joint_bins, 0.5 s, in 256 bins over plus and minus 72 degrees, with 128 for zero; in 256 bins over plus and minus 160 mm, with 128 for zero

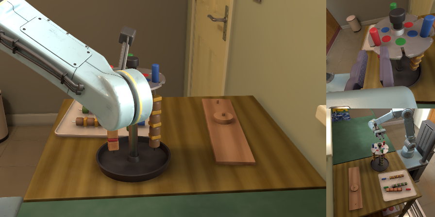R joints 0 13 -20 108 24 134 5, 457 67 264, -5 98 -18, 100 5 -1, 23. Torso joints 510. Base. Camera 473 -615 510, 11 90 -42, 99 -11 2

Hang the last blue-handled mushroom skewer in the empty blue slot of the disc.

137 130 131 125 117 138 120 81 128 129 150 128
